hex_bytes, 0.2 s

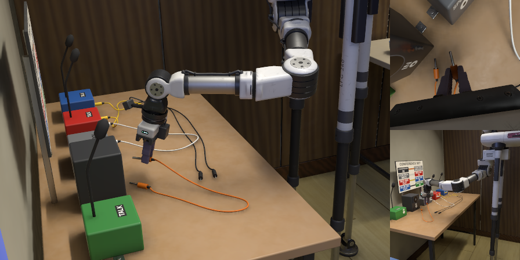R -169 638 1257, -24 97 7, 28 0 96, 14. Base. Camera 703, -2 41 91, 100 5 0

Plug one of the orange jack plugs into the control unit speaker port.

90E98A7998DF8014EEFFB800800800
